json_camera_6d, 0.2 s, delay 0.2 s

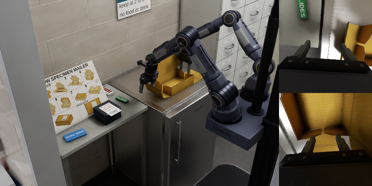R 309 -158 2197, 0 84 55, -68 -40 61, 59. L 43 -30 1961, -16 72 68, 71 -39 58, 87. Base. Camera 1122, -2 -85 -53
{"right": {"position": [0.309, -0.158, 2.197], "rotation": [-0.731, 0.374, -0.571, -0.682, -0.397, 0.614], "gripper": 0.059}, "left": {"position": [0.043, -0.030, 1.961], "rotation": [-0.686, -0.571, 0.451, 0.711, -0.394, 0.583], "gripper": 0.087}, "base": [0.000, 0.000, 0.000]}

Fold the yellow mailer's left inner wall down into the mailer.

{"right": {"position": [0.312, -0.148, 2.204], "rotation": [-0.731, 0.381, -0.567, -0.682, -0.378, 0.626], "gripper": 0.060}, "left": {"position": [0.087, -0.081, 1.981], "rotation": [-0.666, -0.584, 0.464, 0.729, -0.378, 0.571], "gripper": 0.087}, "base": [0.000, 0.000, 0.000]}
